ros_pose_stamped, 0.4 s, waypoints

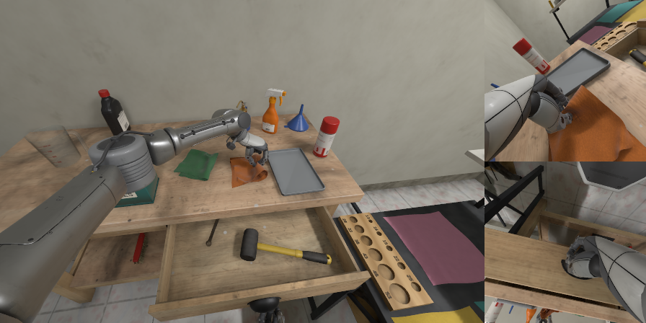R 256 -139 73, 91 -36 19, 27 17 -95, 0, tips 27 90 108, 25 100 116, 5 91 120, -14 85 114. L 711 -150 190, 0 -3 -100, -3 100 -3, 3, tips 17 -43 132, 25 -62 134, 7 -63 134, -11 -47 60. Base. Head -8 42. Camera 141 -12 734, 73 -10 -67, -14 -99 0
right_pose: {position: {x: 0.2562, y: -0.1385, z: 0.0725}, orientation: {x: -0.286, y: 0.567, z: -0.576, w: 0.514}}
right_gripper: {position: 0.0000}
right_thumb: {thumb_x: 0.0275, thumb_y: 0.0901, thumb_z: 0.1076}
right_index: {index_x: 0.0250, index_y: 0.1000, index_z: 0.1159}
right_middle: {middle_x: 0.0054, middle_y: 0.0908, middle_z: 0.1200}
right_ring: {ring_x: -0.0142, ring_y: 0.0851, ring_z: 0.1139}
left_pose: {position: {x: 0.7106, y: -0.1497, z: 0.1901}, orientation: {x: 0.016, y: -1.000, z: 0.013, w: 0.000}}
left_gripper: {position: 0.0034}
left_thumb: {thumb_x: 0.0175, thumb_y: -0.0429, thumb_z: 0.1319}
left_index: {index_x: 0.0248, index_y: -0.0624, index_z: 0.1342}
left_middle: {middle_x: 0.0069, middle_y: -0.0627, middle_z: 0.1340}
left_ring: {ring_x: -0.0111, ring_y: -0.0469, ring_z: 0.0605}
base: {forward: 0.0000, left: 0.0000, turn_left: 0.000}
head: {pan: -0.138, tilt: 0.734}

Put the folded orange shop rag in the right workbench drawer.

right_pose: {position: {x: 0.2500, y: -0.1383, z: 0.0735}, orientation: {x: -0.297, y: 0.570, z: -0.565, w: 0.518}}
right_thumb: {thumb_x: 0.0275, thumb_y: 0.0916, thumb_z: 0.1071}
right_index: {index_x: 0.0245, index_y: 0.0920, index_z: 0.1151}
right_middle: {middle_x: 0.0057, middle_y: 0.0896, middle_z: 0.1189}
right_ring: {ring_x: -0.0131, ring_y: 0.0733, ring_z: 0.1081}
left_pose: {position: {x: 0.7071, y: -0.1358, z: 0.2385}, orientation: {x: 0.015, y: -1.000, z: 0.001, w: 0.001}}
left_gripper: {position: 0.0000}
left_thumb: {thumb_x: 0.0175, thumb_y: -0.0528, thumb_z: 0.1290}
left_index: {index_x: 0.0238, index_y: -0.0560, index_z: 0.1322}
left_middle: {middle_x: 0.0066, middle_y: -0.0580, middle_z: 0.1319}
left_ring: {ring_x: -0.0111, ring_y: -0.0463, ring_z: 0.0604}
base: {forward: 0.0001, left: 0.0002, turn_left: 0.000}
